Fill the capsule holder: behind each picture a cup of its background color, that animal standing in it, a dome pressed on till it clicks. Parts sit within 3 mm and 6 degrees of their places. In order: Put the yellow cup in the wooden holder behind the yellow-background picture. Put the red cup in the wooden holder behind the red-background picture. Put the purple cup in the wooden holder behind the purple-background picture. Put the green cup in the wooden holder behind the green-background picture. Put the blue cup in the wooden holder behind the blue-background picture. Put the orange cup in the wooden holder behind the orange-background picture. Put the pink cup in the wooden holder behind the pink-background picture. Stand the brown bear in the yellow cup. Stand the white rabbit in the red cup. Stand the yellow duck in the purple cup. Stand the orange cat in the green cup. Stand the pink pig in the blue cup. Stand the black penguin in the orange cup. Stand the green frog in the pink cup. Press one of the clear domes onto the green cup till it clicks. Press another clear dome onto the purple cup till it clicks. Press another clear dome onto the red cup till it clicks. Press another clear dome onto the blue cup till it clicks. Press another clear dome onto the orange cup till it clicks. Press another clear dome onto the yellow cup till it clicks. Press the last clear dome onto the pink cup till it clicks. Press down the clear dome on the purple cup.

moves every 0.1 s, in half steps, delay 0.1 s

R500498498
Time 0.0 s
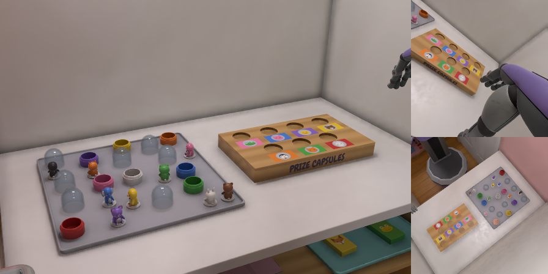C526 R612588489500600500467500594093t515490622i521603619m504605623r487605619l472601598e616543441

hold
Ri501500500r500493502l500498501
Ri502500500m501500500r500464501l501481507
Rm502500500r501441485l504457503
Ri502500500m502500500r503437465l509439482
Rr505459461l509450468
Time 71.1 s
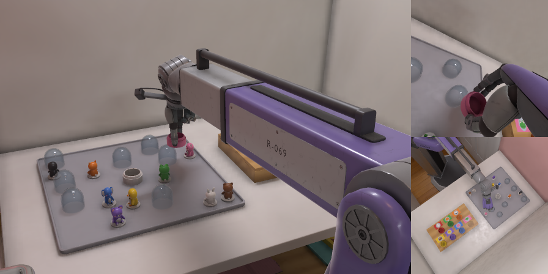C526 R481628518500600499500501600042t515516622i524573623m506574623r492528564l484531556e494576467

R595498556502492500500
R593498554502492500500
R593498554500492500500
R593498556500492500500
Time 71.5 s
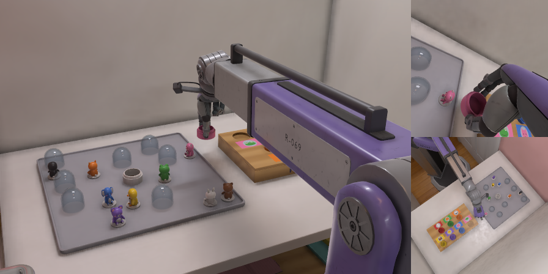C526 R501628530500600500494500600042t515516622i524573623m506574623r492528564l484531556e512576477

R593500554500492500500
R586508550502494500500
R574514542502494500500
R548520530t500518496r500501498
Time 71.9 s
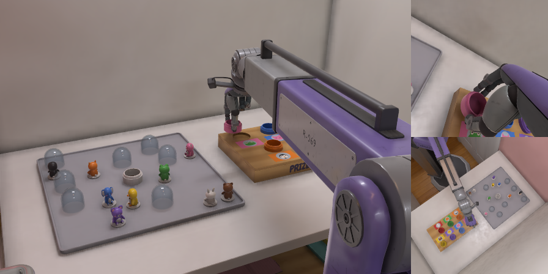C526 R519630541500600500489500599042t515516622i524573623m506574623r492528564l484531556e529577488

R526520516500498500500
R511512504
hold
R500498498
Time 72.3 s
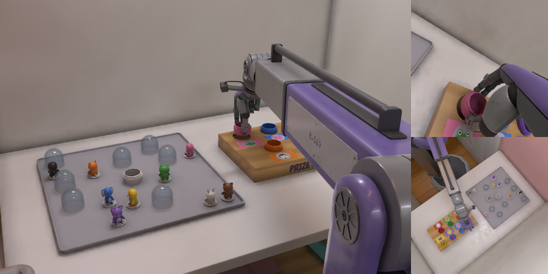C526 R524633544500600500487500599042t515516622i524572623m506574623r492529564l483531556e535580492

hold
hold
R498504499
R496510499
R496514499
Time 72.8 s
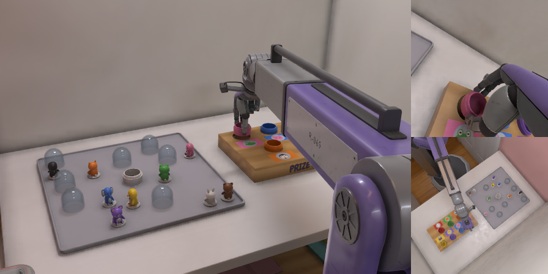C526 R524634544500600500488500599042t515516622i524572623m506574623r492529564l483531556e535581492

R498516499
R500516498
R500512500
R500508500
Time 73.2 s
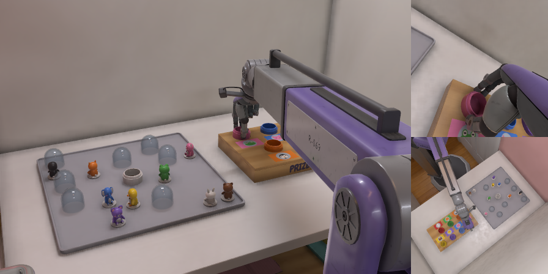C526 R524637544500600500488500599042t514516622i524572623m506574623r492529564l483531556e534584492

hold
hold
R500500498500498500500t501513498i499494499m500492498
R500498498500494500500t500504500i500498500m500497500r500500499
R500498498500492500500t500499500i500501500m500501500r500500501l499500500
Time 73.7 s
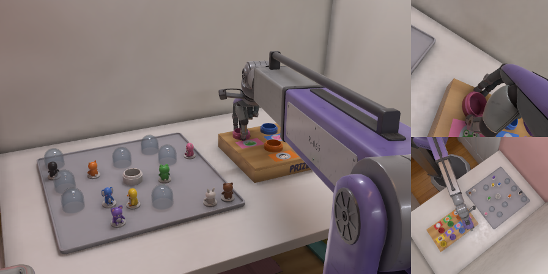C526 R524638544500600500487500599042t514516622i524572623m506574623r492529564l483531556e534585492

R500498498500494500500r499500500l499500500
R500500498500494500500i500501500m500501500r500500499l501500500
R500498498500494500500t500499500i500501500m500501500r500500499l501500500
R502494500t500497500i500503500m500503500
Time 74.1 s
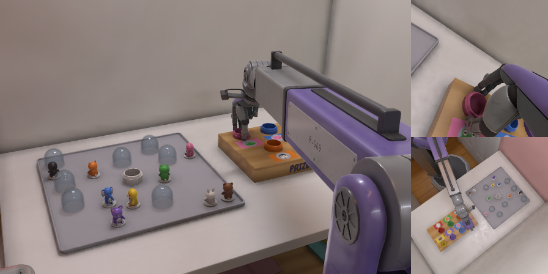C526 R523638544500600500482500598045t514514622i524574623m506576623r492529564l483531556e535585493

R501488498500498500500t500493500i500508500m500508500r500500503l500500502
R499472488500496500500t501496500i500508500m500507500l500500508
R496456472502490500500t501499500m500504500r499501509l499501511
R489454443502480500500t501503500r499501506l499501508
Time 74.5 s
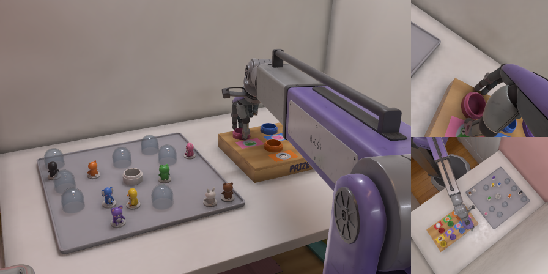C526 R524636543500600500480500598057t514509622i524580623m506582623r492529566l483531558e536583492

R484464413500470500500r499501504
R482476395498464500500r500501503l500501502
R483488391498462500500r500501503l500501502
R481496392498462500500r500501503l500501502
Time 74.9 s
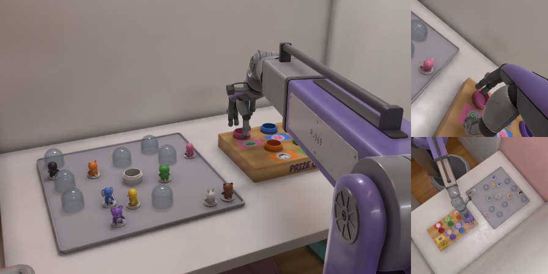C526 R521628528501600500462500592056t515512622i524583623m506583623r492530573l482531565e538576479

R481500392498460500500r500501503l500501505
R481500392499460502500
R481500392499462502500
R480500390498462500500
